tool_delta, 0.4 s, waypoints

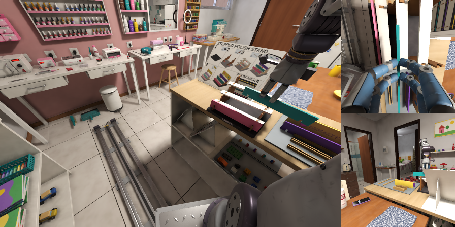R 384 241 379, 13 97 21, 75 -23 61, 0, tips 18 -7 145, 18 8 146, -18 8 146, -18 -7 146. Base. Camera 407, 0 66 75, 100 0 0

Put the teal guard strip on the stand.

R599505521524492499500t500531479i500457466m500457466r500541467 B500500500
